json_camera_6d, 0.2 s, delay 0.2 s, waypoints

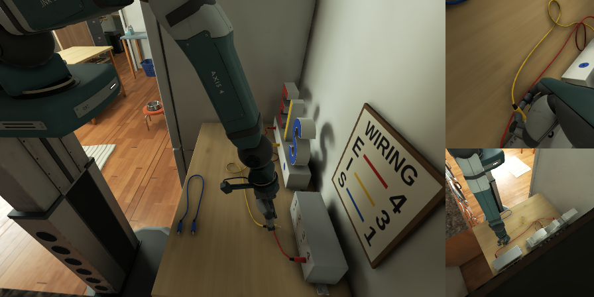R 130 212 536, 24 97 -9, 21 3 98, 0, tips 17 35 106, 19 56 108, 6 45 62. Base. Camera 541, -3 -79 -62
{"arm": {"position": [0.130, 0.212, 0.536], "rotation": [-0.946, 0.256, 0.199, 0.215, 0.033, 0.976], "gripper": 0.000, "thumb": [0.017, 0.035, 0.106], "index": [0.019, 0.056, 0.108], "middle": [0.006, 0.045, 0.062]}, "base": [0.000, 0.000, 0.000]}

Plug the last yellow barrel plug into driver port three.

{"arm": {"position": [0.144, 0.234, 0.518], "rotation": [-0.956, 0.288, 0.052, 0.075, 0.067, 0.995], "gripper": 0.000, "thumb": [0.019, 0.045, 0.100], "index": [0.021, 0.045, 0.102], "middle": [0.006, 0.045, 0.062]}, "base": [0.000, 0.000, -0.001]}
